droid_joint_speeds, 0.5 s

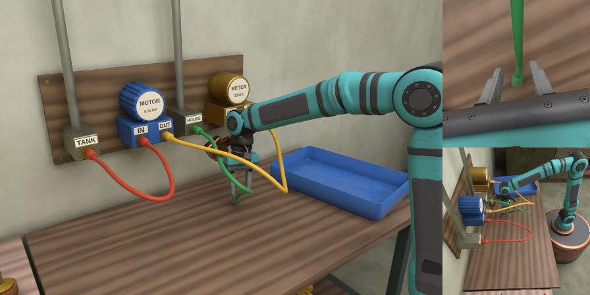R joints -3 7 107 7 71 18, 681 56 824, -8 11 -99, 30 95 8, 43. Camera -101 778 1392, 72 -59 -37, -64 -77 -1

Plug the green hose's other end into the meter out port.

[0.05, 0.07, -0.11, 0.00, 0.01, 0.20, 0.61]
